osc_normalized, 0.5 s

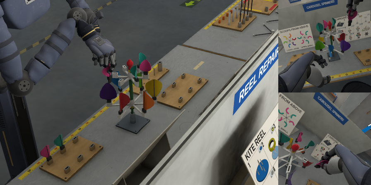R 403 -20 336, 5 -1 -100, 95 -30 5, 0, tips 15 41 124, 24 51 125, 7 51 125, -11 42 56, -22 42 51. L 258 218 209, -4 -42 -91, -100 9 0, 33, tips 15 -23 125, 23 -70 125, 6 -71 125, -10 -41 66, -22 -39 60. Base. Camera 983 -1290 1139, -29 78 -55, 95 31 -5

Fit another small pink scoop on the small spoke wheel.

[0.119, 0.299, -0.027, -0.010, -0.015, -0.002, 1.00, 0.000, 0.000, 0.000, 0.000, 0.000, 0.000, 0.000, 0.000, 0.000, 0.000, 0.000, 0.000, 0.000, 0.000, 0.000, 0.000, 0.000, 0.000, 0.000, 0.000, 0.000, 0.32, 0.000, 0.000, 0.000, 0.000, 0.000, 0.000, 0.000, 0.000, 0.000, 0.000, 0.000, 0.000, 0.000, 0.000, 0.000, 0.000, 0.000, 0.000]
